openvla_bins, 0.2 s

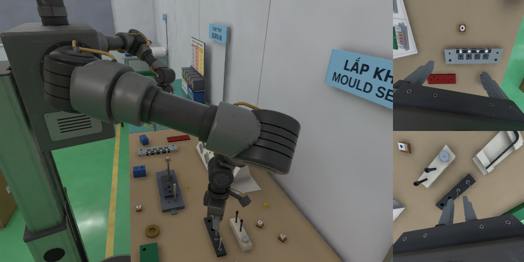R 68 302 791, 0 89 46, -27 45 -85, 22. L -163 -13 1290, 1 89 46, -100 1 0, 110. Base. Camera 728, 0 -89 -46

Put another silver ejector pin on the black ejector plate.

128 128 128 128 128 128 50 128 128 128 128 128 128 255 128 128 128
